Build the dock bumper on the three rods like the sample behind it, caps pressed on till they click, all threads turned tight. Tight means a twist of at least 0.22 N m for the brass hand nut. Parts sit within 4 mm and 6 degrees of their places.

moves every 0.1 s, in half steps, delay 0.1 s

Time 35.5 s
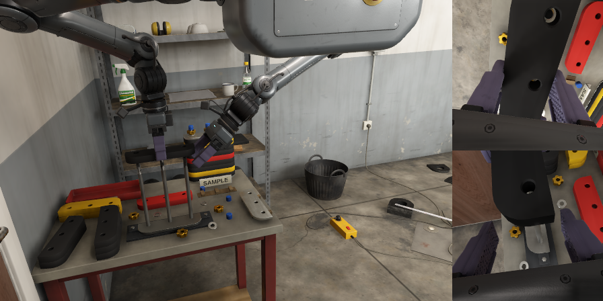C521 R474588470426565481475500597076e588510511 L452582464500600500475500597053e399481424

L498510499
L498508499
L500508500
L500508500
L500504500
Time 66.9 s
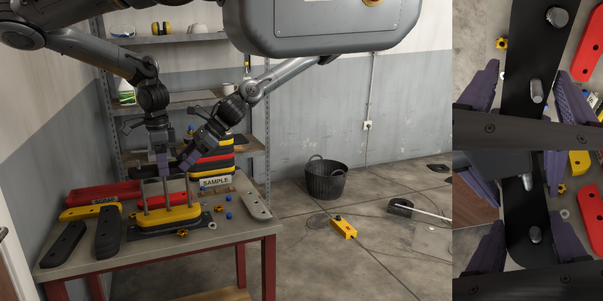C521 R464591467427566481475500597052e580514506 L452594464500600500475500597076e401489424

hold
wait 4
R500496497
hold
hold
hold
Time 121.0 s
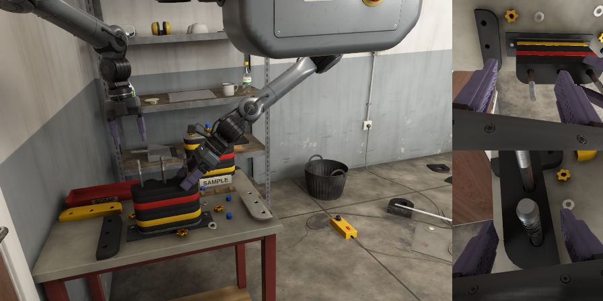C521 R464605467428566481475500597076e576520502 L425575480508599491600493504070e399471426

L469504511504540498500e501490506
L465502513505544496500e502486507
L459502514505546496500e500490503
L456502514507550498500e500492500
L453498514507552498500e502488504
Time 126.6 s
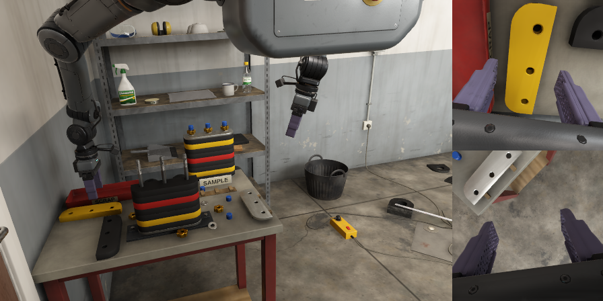C521 R560580504478597509537500593076e641479511 L385623491500600500516500401070e411497446

R619478542492522478500
R617478542490522480500e558464464
R605480538489520481500
R587482532489518484500
R562488521493514487500
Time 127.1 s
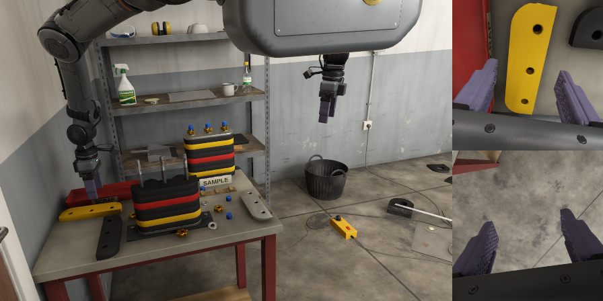C521 R590574515496600502555500584076e656471500 L385623491500600500516500401070e412497446

R542492515496508492500
R519498508
R506500502
hold
hold
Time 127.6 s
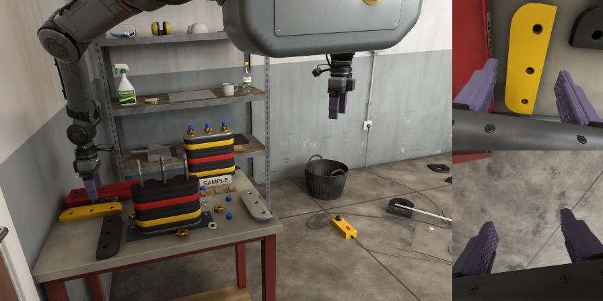C521 R596573516500600500558500582076e659470499 L385623491500600500516500401070e412497446

B499500499
B496504489
B489510472
B483515456
B481517451
B484515458
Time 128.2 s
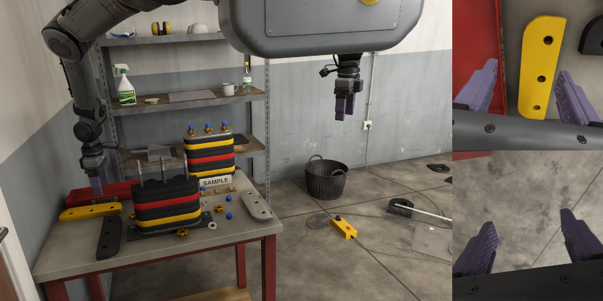C521 R602573504500600500566500576076e664470477 L390623499500600500506500400070e412497454

B490509474
hold
hold
hold
hold
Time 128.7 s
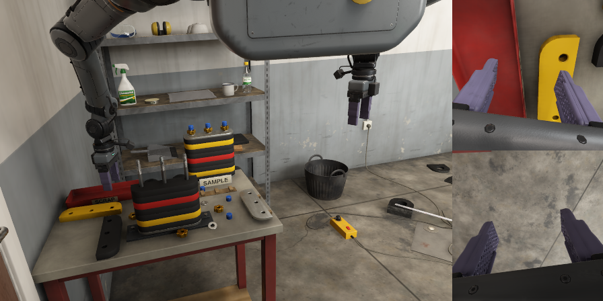C521 R606573496500600500570500571076e665470469 L394623505500600500500500400070e413497457

hold
hold
L491500485500494500500
L479500468500488500500
L468500453500482500500
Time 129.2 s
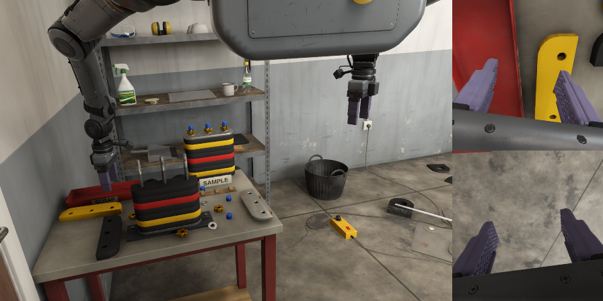C521 R606573497500600500570500571076e665470469 L392623502500600500505500400070e411497455

L468500450500478500500
L470500454500480500500
L477498464500486500500
L488498480500492500500
hold
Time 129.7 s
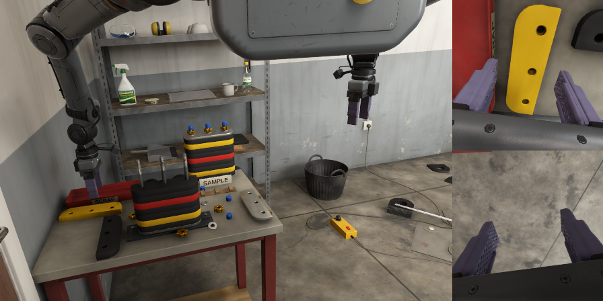C521 R606573496500600500570500571076e665470469 L385623491500600500520500402070e405495447

L500502500
hold
L498502499
L494512498
L485528496
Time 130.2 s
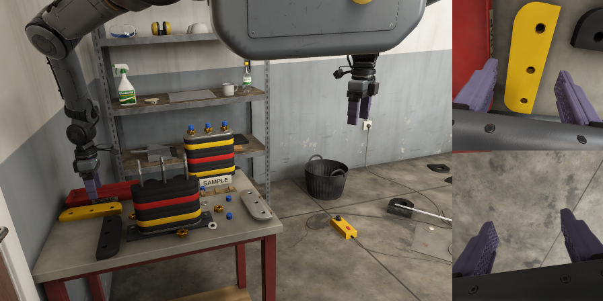C521 R606573496500600500570500571076e665470469 L384624491500600500520500402070e406496447

L479548494
L476558494
L482556497
L488546499
L496532499
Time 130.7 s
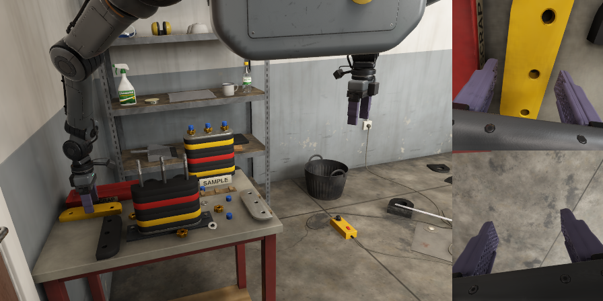C521 R606573496500600500570500571076e665470469 L379638490500600500520500402070e416512451

L498520499500500500460
L498508499500500500460
L499502502502500501460
L499500502
hold
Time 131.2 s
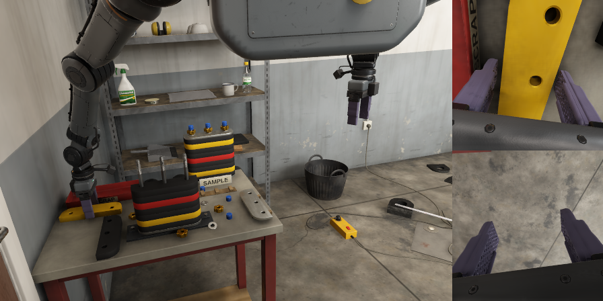C521 R606573496500600500570500571076e665470469 L379641490500600500520500402061e418516451

L502500501500500500460
L500500500498500499490
L500500500500500500490
L500500500500500500490
L500492500500500500490
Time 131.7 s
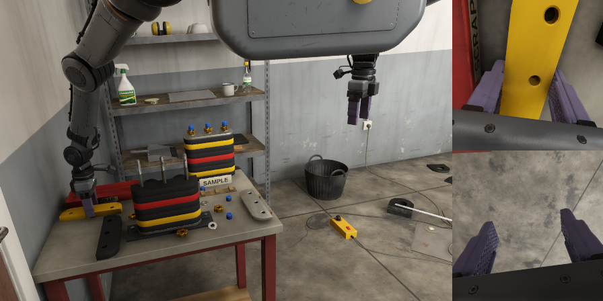C521 R606573496500600500570500571076e665470469 L379641490500600500520500402053e419516451

L501482498500498500500
L505462496500486500500
L515442494500470500500
L529418492500450500500
L543404488498430499500
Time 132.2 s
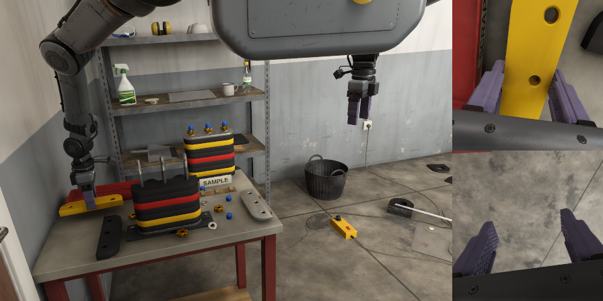C521 R606573496500600500570500571076e665470469 L383628488499600500542501409053e406500445

L551396484500416497500
L558392481500406497500
L559388480498402499500
L558388481500400500500
L558390481500400500500
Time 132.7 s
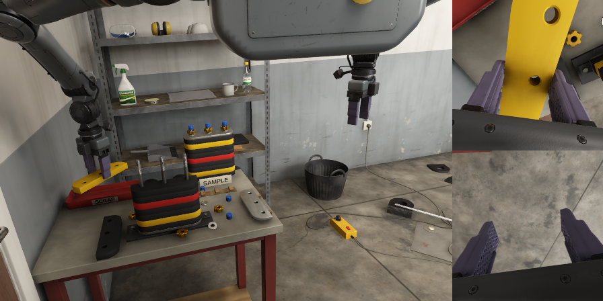C521 R606573496500600500570500571076e665470469 L398598483499600501597501475053e394483425

L562392479498400499500
L568404477498400499500
L575422475498400499500
L583446471498402499500
L593466468498406499500
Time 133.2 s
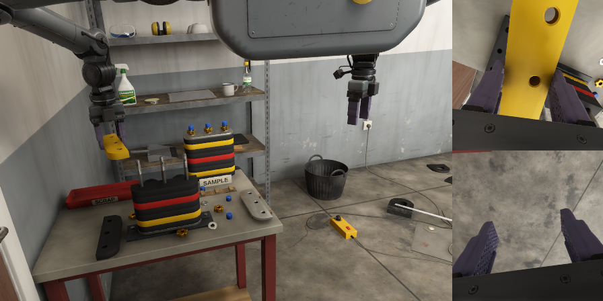C521 R606573496500600500570500571076e665470469 L418575476499600500577500564053e391477414

L600482466498412499500
L603494466501414498500e504502528
L599504468501414498500
L592512470498416499500
L574522474498428499500
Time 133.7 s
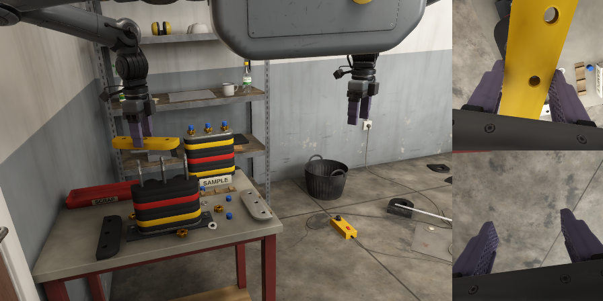C521 R606573496500600500570500571076e665470469 L444574467500600500505500600053e393479423

L552524482500444500500
L529522489500464500500
L510516497498484499500
L500510500498494499500
hold
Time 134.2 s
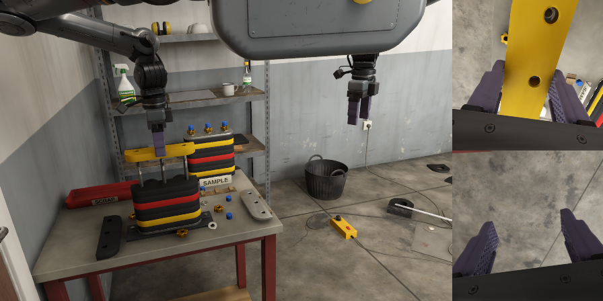C521 R606573496500600500570500571076e665470469 L452579464500600499475500597053e395482428

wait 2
L500498500
L500500500
L502504501
L500508500
L500510500
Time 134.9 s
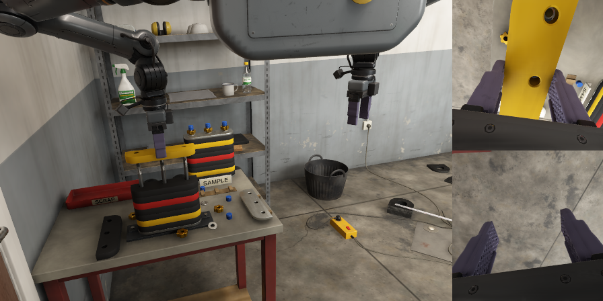C521 R606573496500600500570500571076e665470469 L452581464500600500475500597053e395483429

L500510500
L500510500
L498512499
L498508499
hold
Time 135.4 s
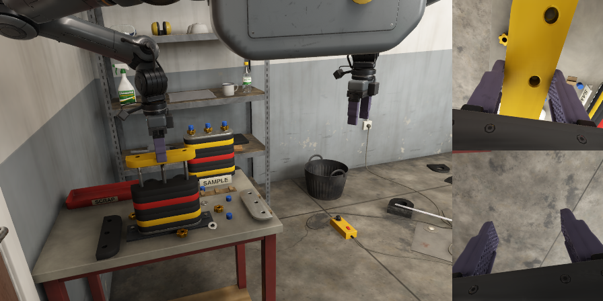C521 R606573496500600500570500571076e665470469 L452584464500600500475500597053e395484429

L500500500
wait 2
L501506498
L500514500
L500526500
L500536500
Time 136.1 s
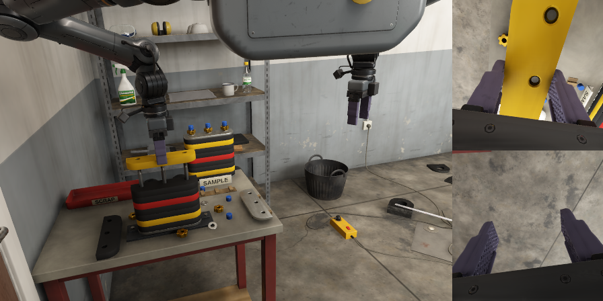C521 R606573496500600500570500571076e665470469 L452586464500600500475500597053e396485430

L500542500e506512512
L500544500e506514512
L501542498e506514512
L501536498
L500526500
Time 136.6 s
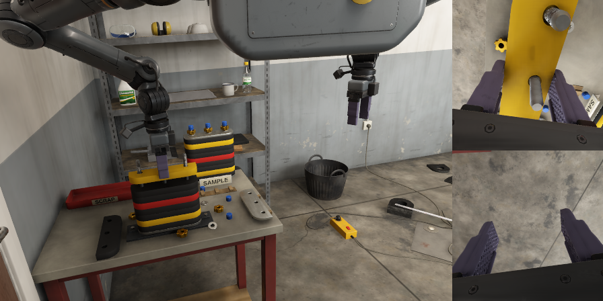C521 R606573496500600500570500571076e665470469 L452598464500600500475500597053e397489433

L500518500
L500508500
L500504500500500500523
hold
L500500500
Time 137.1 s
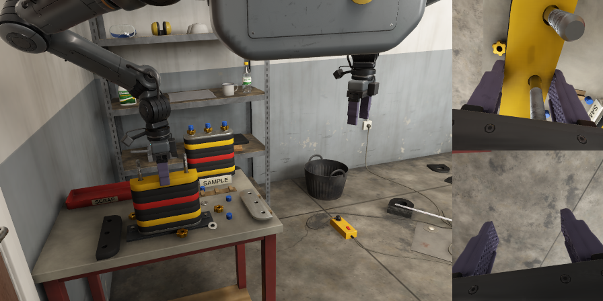C521 R606573496500600500570500571076e665470469 L452602464499600500475500597053e398491434

hold
hold
hold
hold
hold
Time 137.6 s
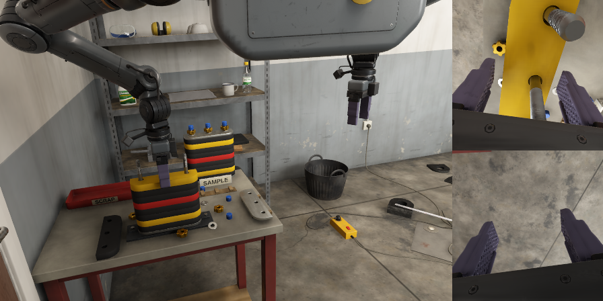C521 R606573496500600500570500571076e665470469 L452602464500600500475500597076e398491434

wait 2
L500484500
L500466500
L496444499500502500500
L490432497500508500500
L472436496500518500500
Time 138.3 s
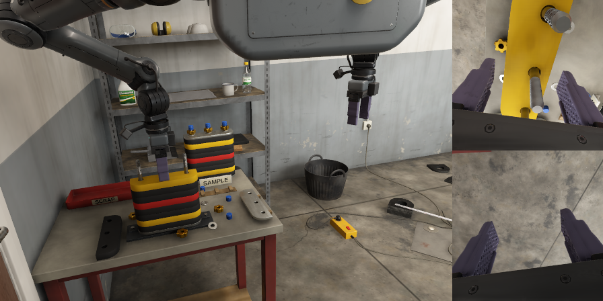C521 R606573496500600500570500571076e665470469 L451592464500600500476500597076e395486430

L451452495500530500500
L425484492500548500500
L406514490500560500500
L393532488500568500500
L387542489500574500500
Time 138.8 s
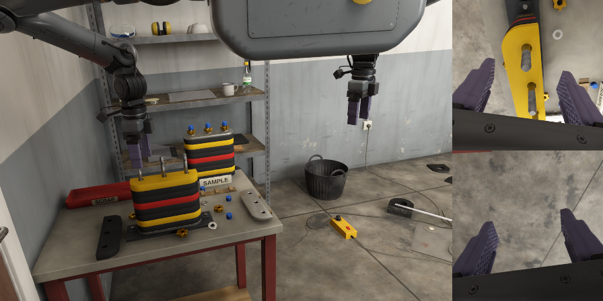C521 R606573496500600500570500571076e665470469 L432587462500600500518500598076e391479412

L395554489500576500500
L408564492502576501500
L432578493502576501500
L455590496502574501500
L480594500502566501500e508534552
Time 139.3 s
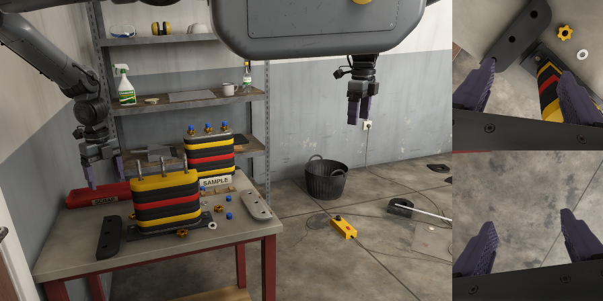C521 R606573496500600500570500571076e665470469 L408605460500600500578500562076e392482413

L494586501500556500500
L499564502500542500500
L500542497502526501500
L500520500502512501500
L502506501500504500500
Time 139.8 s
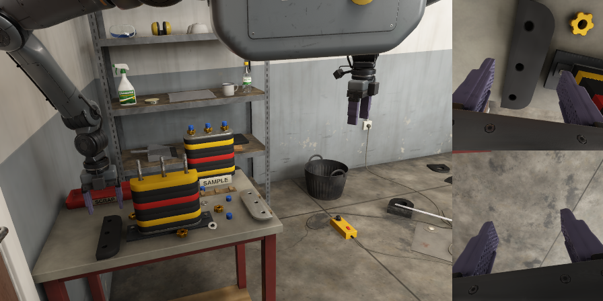C521 R606573496500600500570500571076e665470469 L406623460500600500596500526076e394489422

hold
hold
L501512493
L504528485
L508546476500502500500
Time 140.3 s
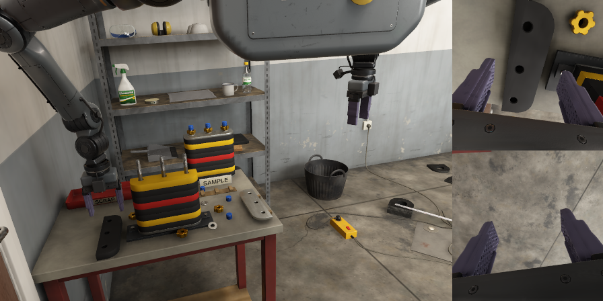C521 R606573496500600500570500571076e665470469 L406625459500600500597500526076e395491423

L510558475
L508556481500502500500
L503546490
L501532496
L501518498500500500460
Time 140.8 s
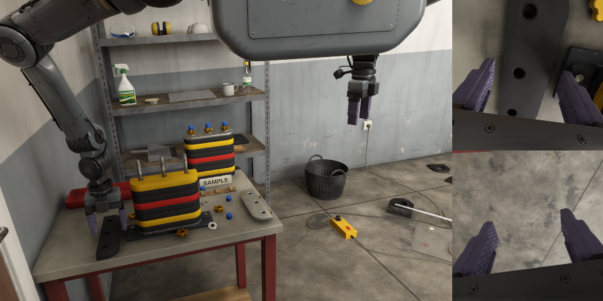C521 R606573496500600500570500571076e665470469 L408639454500600500597500524076e399500428

L499508502500500500460
L500502500500500500460
L500500500
hold
hold
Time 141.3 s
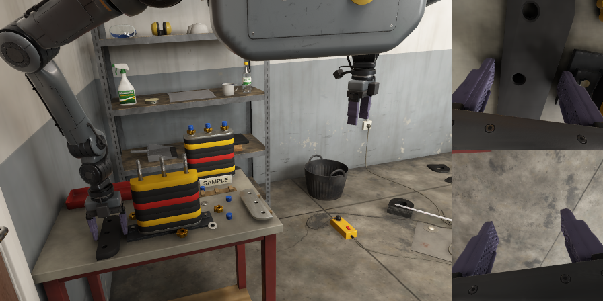C521 R606573496500600500570500571076e665470469 L408641454500600500597500524076e399501428

hold
L500500500500500500460
L500500500500500500490
L502500501500500500490
L502498501500500500490
L500492500500500500490
